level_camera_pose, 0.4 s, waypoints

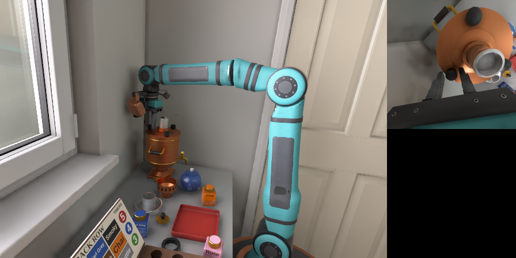R -175 315 1007, 0 100 0, 79 0 -61, 34. Camera 558, 2 30 95, 100 -8 0
R456579502500600500579500439034

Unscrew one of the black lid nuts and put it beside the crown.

R456579502500600500578500437000
